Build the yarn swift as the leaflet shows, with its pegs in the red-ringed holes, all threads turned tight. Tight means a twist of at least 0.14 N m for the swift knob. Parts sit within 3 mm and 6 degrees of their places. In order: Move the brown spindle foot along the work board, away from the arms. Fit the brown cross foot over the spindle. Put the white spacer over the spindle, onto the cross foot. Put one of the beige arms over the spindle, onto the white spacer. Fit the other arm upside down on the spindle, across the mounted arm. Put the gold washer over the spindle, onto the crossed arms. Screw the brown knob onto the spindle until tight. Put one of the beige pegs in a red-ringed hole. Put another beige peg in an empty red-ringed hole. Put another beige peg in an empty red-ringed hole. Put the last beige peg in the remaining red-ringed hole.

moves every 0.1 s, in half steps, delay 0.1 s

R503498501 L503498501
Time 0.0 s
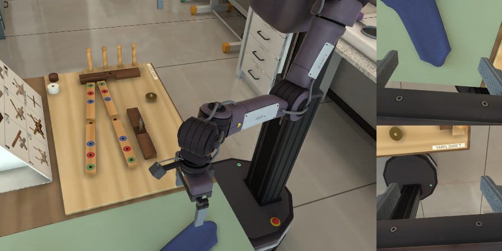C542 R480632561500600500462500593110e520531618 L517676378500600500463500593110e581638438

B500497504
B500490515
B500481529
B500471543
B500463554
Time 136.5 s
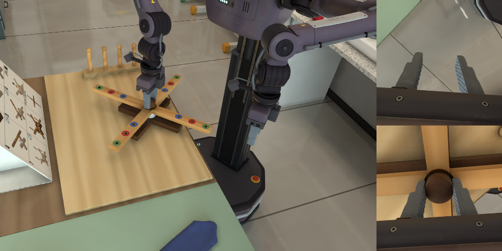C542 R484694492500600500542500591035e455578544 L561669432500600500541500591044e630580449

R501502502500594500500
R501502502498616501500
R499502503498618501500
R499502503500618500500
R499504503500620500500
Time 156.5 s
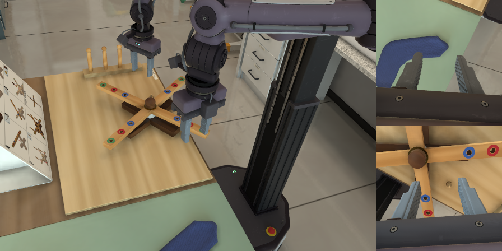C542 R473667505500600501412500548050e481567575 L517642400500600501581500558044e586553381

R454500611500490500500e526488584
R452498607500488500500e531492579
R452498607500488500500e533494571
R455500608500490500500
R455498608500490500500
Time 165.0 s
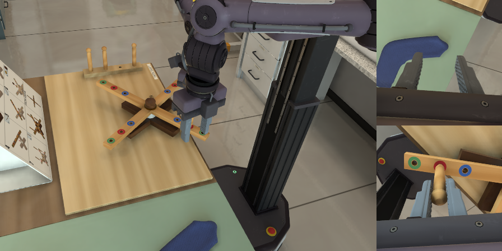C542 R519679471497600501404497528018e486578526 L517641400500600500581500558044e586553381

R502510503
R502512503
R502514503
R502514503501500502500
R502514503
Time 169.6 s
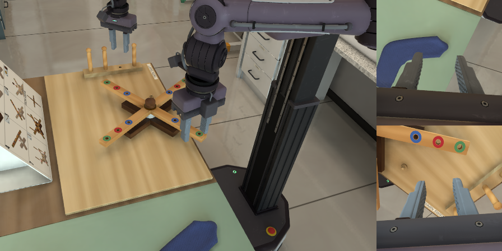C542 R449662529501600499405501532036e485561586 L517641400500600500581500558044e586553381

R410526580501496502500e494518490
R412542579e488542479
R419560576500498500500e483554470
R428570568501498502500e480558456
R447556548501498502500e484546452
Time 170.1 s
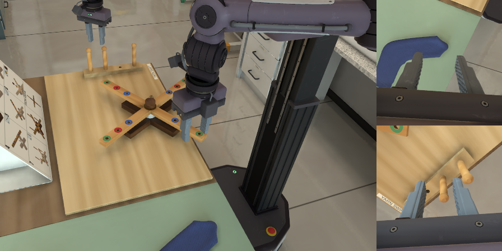C542 R424673550501600500404501529036e483571582 L517641400500600500581500558044e586552381

R470536528
R488514511
hold
hold
hold
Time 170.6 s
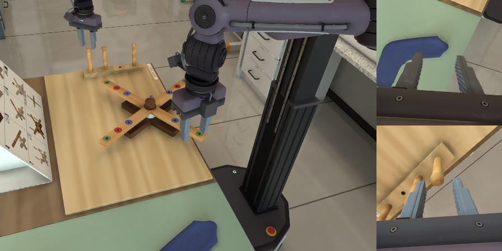C542 R418680556500600500404500529036e482575578 L517641400500600500581500558044e586553381

hold
hold
R503498498
R505498497
hold
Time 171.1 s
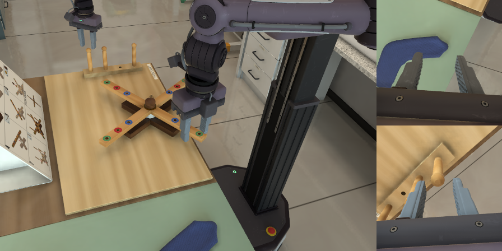C542 R418680556500600500404500529036e482575578 L516641400500600500581500558044e586553381

hold
hold
R506506499
R511518499
R509532500
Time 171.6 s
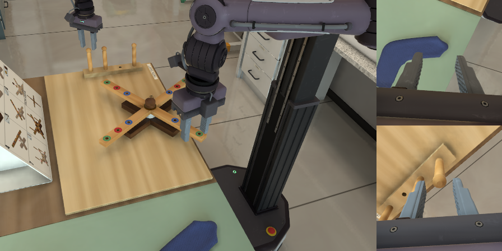C542 R419682555500600500404500529036e482576578 L517641400500600500581500558044e586553381

R505538502
R504532500
R503522498500500500464
R503512501
R504504503
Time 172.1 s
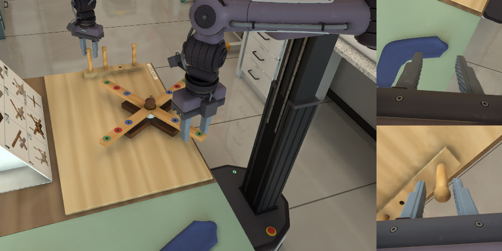C542 R419690555500600500404500529036e481581575 L517641400500600500581500558044e586553381

hold
hold
hold
hold
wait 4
R505496502
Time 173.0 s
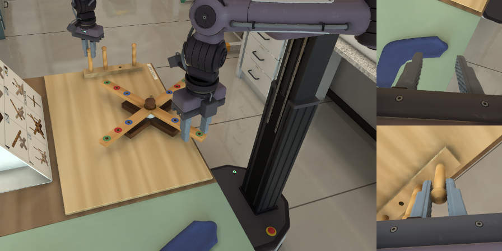C542 R419690555500600500404500529018e481581575 L517641400500600500581500558044e586553381

hold
hold
R504498503500500500500
hold
R505496502
R505486502
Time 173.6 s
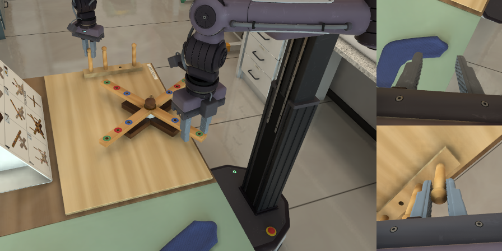C542 R419690555500600500404500529018e482580576 L517641400500600500581500558044e586553381

R504472500
R505448497
R509430491
R517430470
R529444445
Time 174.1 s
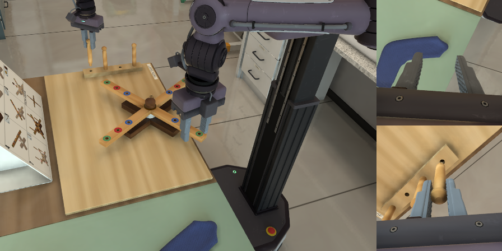C542 R421676552500600500404500529018e482572581 L517641401500600500581500558044e586553381

R539466418e493478479
R548484397499500498500
R553494390
R552496388
R551498391499500498500
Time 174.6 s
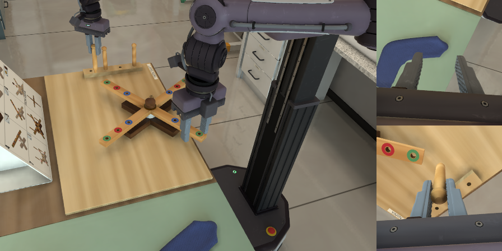C542 R432671525500600499404500529018e480570573 L517641400500600500581500558044e586553381

R554500392e487504432
R553500390
R552498388
R551498391499500498500
R552498393
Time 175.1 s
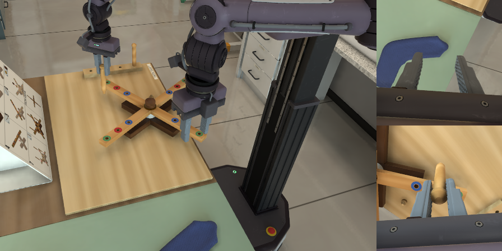C542 R446671494502600499404502529018e479572554 L517641400500600500581500558044e586553381

R551498391497500499500e511510409
R550500394e517508403
R547500400
R544502411
R532510438
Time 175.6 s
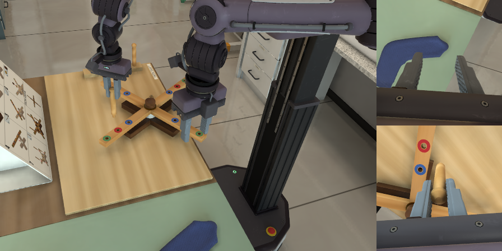C542 R459672465502600499404502529018e484575531 L517642400500600501581500558044e586552381

R519516464
R508510486
hold
R501500506499500498500
hold
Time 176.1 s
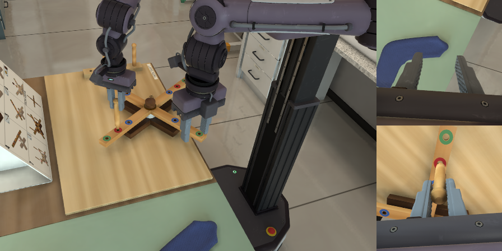C542 R461674460503600498404503529018e486577525 L517641400500600500581500558044e585552381

R504498503
hold
R503498501
R503500501501500502500
R504502503
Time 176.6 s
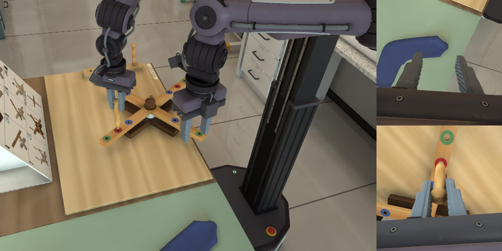C542 R461675459503600499404503529018e487578525 L517642400500600501581500558044e586552381

hold
R502502503
R502504503
R502506503
R502506503
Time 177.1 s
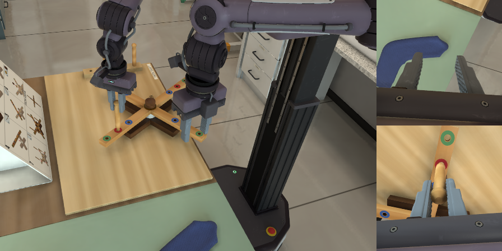C542 R462676459502600499404503529018e487578524 L517641400500600501581500558044e586552381

R501506502502500499500
R501506502503500498500
R500508500503500498500
R500510500503500498500
R501510502503500498500
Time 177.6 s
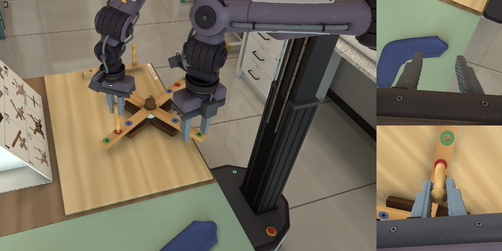C542 R461678459504600502404503529018e490581519 L517641400500600500581500558044e586552381

R501508502503500498500
R502508503
R502510503
R503512505
R503512505
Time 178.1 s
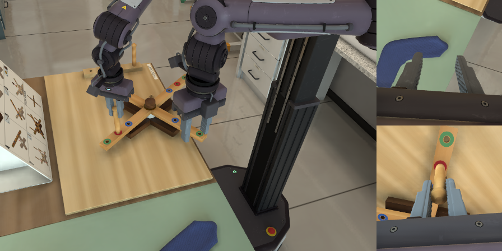C542 R461680458505600504404504529018e493582515 L517641400500600500581500558044e585552381

R505514504502500499500
R505514504
R506514506
R504514507
hold
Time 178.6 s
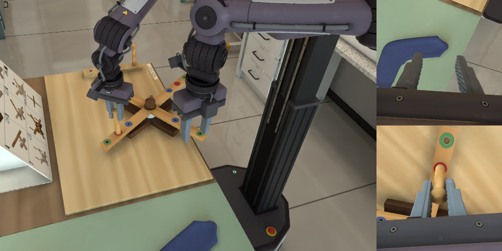C542 R461683458505600504404504529018e495584512 L517641400500600501581500558044e585552381

hold
R505508509501498497500
hold
R507508508500500500500
hold
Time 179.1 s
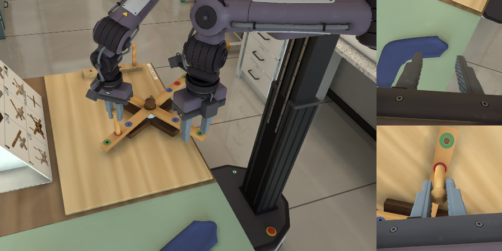C542 R460683458506600505404504529018e496585512 L517642400500600501581500558044e585552381

hold
R505510509
R507512508
hold
R507510508
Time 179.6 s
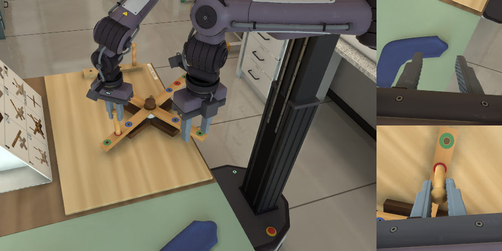C542 R460683458505600504404504529018e496585512 L517641400500600500581500558044e585552381

R506504510
R507494512497500502500
R505488513493502504500
R503486514492504502500
R502486512495504503500
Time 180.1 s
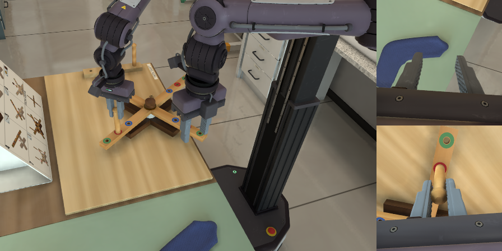C542 R461681459503600500405503530018e489582521 L516642400500600501581500558044e585552381

R503488510497502502528
R504494507498502501500
hold
hold
hold
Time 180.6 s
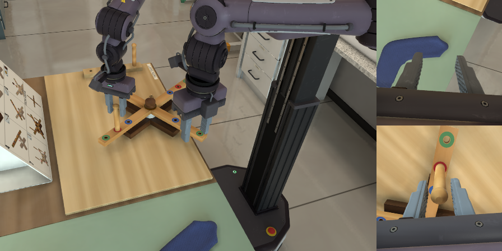C542 R461680460502600499405502531045e487581524 L517641400500600501581500558044e586552381

hold
R503496505
R503486505
R502474503500500500490
R501458506
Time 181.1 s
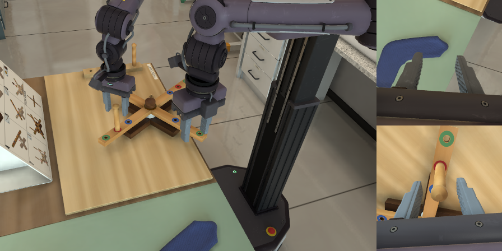C542 R461677460502600499405502531046e487580525 L517641400500600501581500558044e586552381

R502448512
R502458533
R501474559
R500490590e472482580
R499496608500498500500
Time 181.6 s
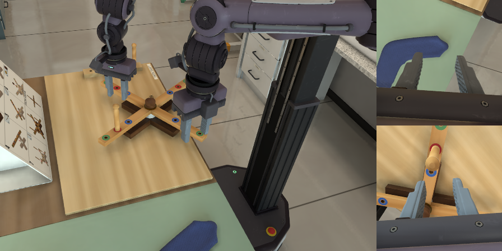C542 R460668472502600499405502531036e481573539 L517642400500600501581500558044e586553381

R502498618
R501498621
R501500621
R500500619501498502500
R500500619e518488598 Le491500500
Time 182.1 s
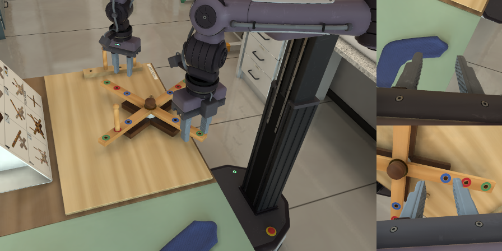C542 R460668504501600499405501530036e480572571 L517641400500600501581500558044e586553381

R500498619
R500500619
R500500619
R500500619
R500500619501498502500
